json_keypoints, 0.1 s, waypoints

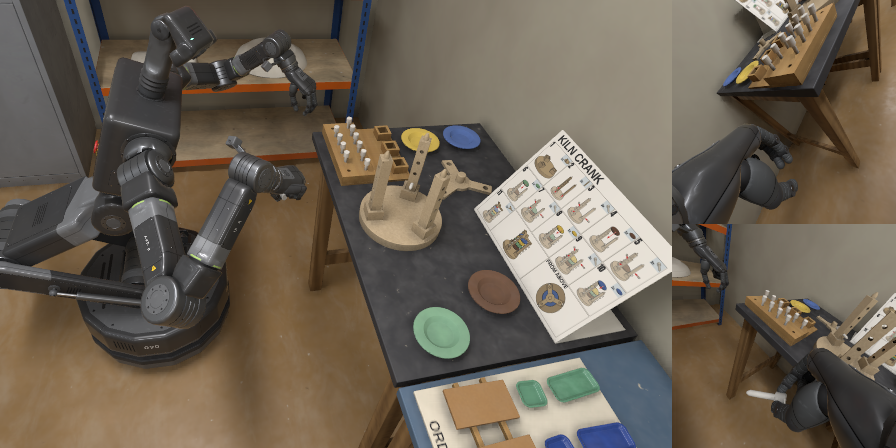R 427 -253 868, -1 26 -97, 89 45 11, 4, tips 15 32 124, 16 57 125, 7 45 63, -10 43 56, -22 42 51. L 551 242 786, 0 0 -100, -82 58 0, 21, tips 15 -29 125, 23 -65 125, 6 -65 125, -10 -40 66, -21 -39 59. Base. Camera 306 -1085 1669, 21 65 -73, 97 -20 11
{"right": {"points": [428.9, -284.2, 983.9, 416.7, -258.4, 866.7, 438.0, -247.7, 869.3], "thumb": [15.1, 32.0, 124.3], "index": [16.0, 56.8, 125.2], "middle": [6.8, 45.1, 63.2], "ring": [-10.1, 43.2, 55.6], "little": [-22.3, 42.1, 50.6]}, "left": {"points": [551.1, 242.8, 906.5, 534.4, 254.1, 786.4, 567.8, 230.5, 786.5], "thumb": [14.9, -28.8, 124.8], "index": [23.3, -64.6, 125.1], "middle": [6.4, -64.8, 125.5], "ring": [-9.7, -40.2, 66.0], "little": [-21.5, -38.9, 59.4]}, "base": [0.0, 0.0, 0.000]}

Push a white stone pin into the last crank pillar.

{"right": {"points": [422.2, -287.7, 991.2, 412.7, -260.7, 874.2, 430.8, -252.5, 876.4], "thumb": [16.7, 47.9, 119.3], "index": [18.5, 41.4, 119.2], "middle": [6.7, 45.1, 63.9], "ring": [-10.3, 42.7, 57.0], "little": [-21.5, 41.2, 52.0]}, "left": {"points": [552.2, 242.6, 905.2, 534.7, 254.7, 785.3, 568.7, 230.4, 785.1], "thumb": [15.0, -28.9, 124.8], "middle": [6.4, -65.0, 125.5], "ring": [-9.7, -39.5, 66.0], "little": [-21.3, -38.9, 59.4]}, "base": [-0.1, 0.1, 0.000]}
